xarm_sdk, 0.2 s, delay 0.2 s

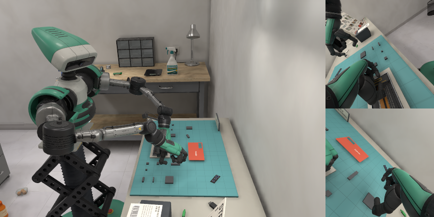R 542 -242 83, 0 0 -100, 98 18 0, 33, tips 15 14 109, 15 80 110, 6 44 74, -10 40 66, -22 39 59. L 461 -68 15, -10 -1 -99, -2 100 -1, 9, tips 17 -30 107, 18 -62 108, 7 -44 64, -10 -42 58, -22 -41 52. Base. Camera 583 -1165 752, -8 91 -40, 100 6 -4
right.set_servo_cartesian([541.6, -241.9, 82.6, -179.9, 0.1, 100.5])
right.set_gripper_position(291)
right.move_thumb(15.2, 14.1, 108.8)
right.move_index(15.2, 80.3, 110.2)
right.move_middle(6.2, 43.6, 73.9)
right.move_ring(-9.8, 40.3, 66.2)
right.move_little(-21.7, 39.2, 59.4)
left.set_servo_cartesian([461.4, -68.3, 15.3, -179.7, -5.9, -179.0])
left.set_gripper_position(76)
left.move_thumb(16.7, -29.7, 106.8)
left.move_index(17.9, -62.3, 108.3)
left.move_middle(6.7, -44.4, 64.5)
left.move_ring(-10.4, -42.3, 57.7)
left.move_little(-21.5, -40.8, 52.4)
base.move(0.0, 0.0, 0.0)

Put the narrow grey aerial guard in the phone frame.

right.set_servo_cartesian([541.5, -241.9, 82.7, -179.9, 0.1, 100.5])
right.set_gripper_position(294)
right.move_thumb(15.0, 13.5, 109.7)
right.move_index(14.8, 80.4, 110.2)
right.move_middle(6.2, 43.6, 74.0)
right.move_ring(-9.8, 40.3, 66.3)
right.move_little(-21.5, 39.2, 59.5)
left.set_servo_cartesian([461.3, -68.4, 12.3, -179.7, -5.9, -178.9])
left.set_gripper_position(0)
left.move_thumb(16.7, -31.5, 105.3)
left.move_index(18.9, -57.9, 106.2)
left.move_ring(-10.2, -42.1, 57.5)
left.move_little(-21.0, -40.4, 52.9)
